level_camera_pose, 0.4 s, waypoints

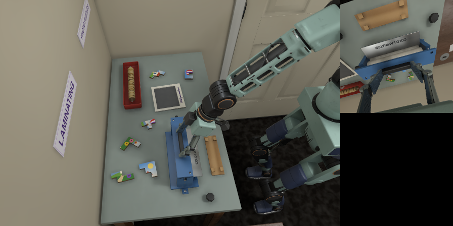R 27 784 423, -40 92 -4, 9 -1 -100, 89. Base. Camera 925, -2 82 58, 100 2 0
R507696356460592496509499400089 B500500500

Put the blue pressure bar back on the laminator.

R507698356460592496507499400079
